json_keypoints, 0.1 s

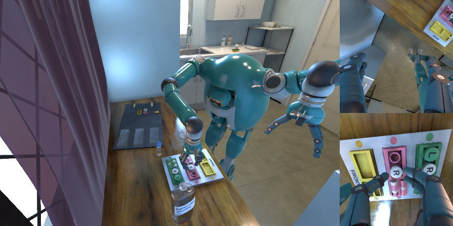R 498 99 59, 0 0 -100, 86 -50 0, 32, tips 0 -25 146, 12 24 146, -12 24 147. L 341 398 303, 0 0 -100, 0 -100 0, 126, tips 0 75 145, 12 -74 147, -12 -74 147. Base. Camera 935 433 689, -57 -63 -53, -73 68 -2
{"right": {"points": [498.6, 98.8, 178.9, 476.2, 111.5, 58.9, 520.8, 85.6, 58.9], "thumb": [0.0, -25.0, 145.6], "index": [11.5, 23.7, 146.4], "middle": [-11.5, 23.8, 146.8]}, "left": {"points": [340.5, 397.9, 423.2, 340.6, 324.8, 303.2, 340.5, 470.9, 303.2], "thumb": [0.0, 75.1, 145.4], "index": [11.5, -74.1, 146.5], "middle": [-11.5, -74.1, 146.5]}, "base": [0.0, 0.0, 0.000]}

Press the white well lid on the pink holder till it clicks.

{"right": {"points": [497.6, 98.8, 171.4, 475.2, 111.6, 51.4, 519.8, 85.6, 51.4], "thumb": [0.0, -24.9, 145.6], "index": [11.5, 24.0, 146.1], "middle": [-11.5, 24.3, 146.4]}, "left": {"points": [340.6, 397.7, 422.9, 340.6, 324.7, 302.9, 340.5, 470.8, 302.9]}}
